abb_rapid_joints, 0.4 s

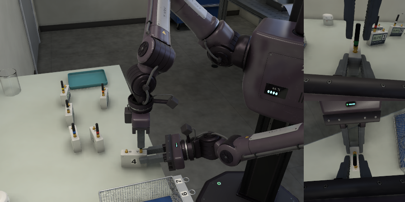R joints -20 137 14 115 -58 33 -162, 434 -341 99, 0 0 -100, 86 51 0, 18. L joints 94 -15 -130 88 20 -41 -72, 432 -335 38, 49 -85 -21, -87 -50 0, 24. Torso joints 565. Camera 1002 8 692, -73 -40 -56, -49 87 1
T_ROB_R: MoveAbsJ [-19.7,137.0,13.9,114.6,-57.8,33.0,-162.0], vmax, fine, tool0;
T_ROB_R: g_MoveTo 18.4;
T_ROB_L: MoveAbsJ [94.1,-15.2,-129.9,87.8,20.5,-40.7,-72.2], vmax, fine, tool0;
T_ROB_L: g_MoveTo 24.4;
Set_torso [564.5];

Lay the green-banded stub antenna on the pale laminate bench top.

T_ROB_R: MoveAbsJ [-21.1,134.9,16.7,114.0,-61.0,32.1,-138.3], vmax, fine, tool0;
T_ROB_L: g_MoveTo 0.0;
